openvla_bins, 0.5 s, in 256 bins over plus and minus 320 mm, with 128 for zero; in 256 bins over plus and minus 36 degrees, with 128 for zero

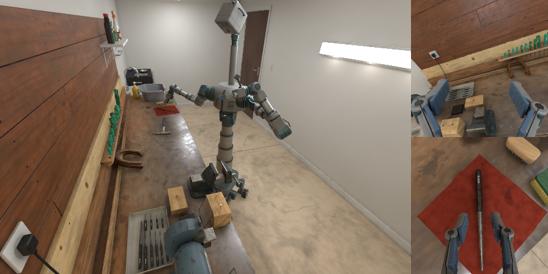R -448 -388 2164, -48 62 62, 41 -47 79, 40. L 94 -224 1092, -92 30 -24, -29 -13 95, 96. Base. Camera 871, 1 -86 -51

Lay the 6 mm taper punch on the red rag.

139 115 115 128 128 128 107 128 128 128 128 128 128 255 128 128 128
